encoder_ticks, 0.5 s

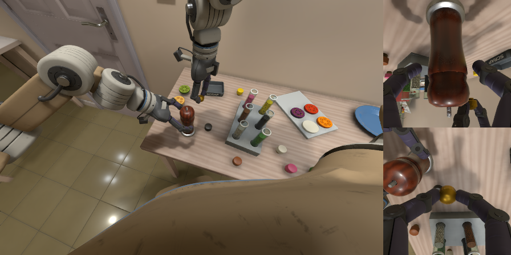R joints 137 9 -129 105 -50 36 -130, 381 -146 147, 0 1 -100, 68 -73 0, 16, tips 0 -16 145, 0 17 146. L joints 73 10 -65 101 -71 -11 -10, 345 -83 97, 0 -67 -74, 100 0 1, 67, tips 0 42 146, 0 -42 147. Torso joints 468. Base. Head -18 59. Camera 89 -21 471, 49 -16 -86, -30 -95 0
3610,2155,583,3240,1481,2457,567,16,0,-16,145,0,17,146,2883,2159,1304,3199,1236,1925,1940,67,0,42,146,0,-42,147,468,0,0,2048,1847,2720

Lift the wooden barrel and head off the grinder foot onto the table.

3524,2204,602,3226,1417,2382,745,1,0,0,138,0,-7,135,2889,2154,1303,3196,1230,1926,1945,68,0,42,146,0,-42,147,467,0,0,2048,1847,2719
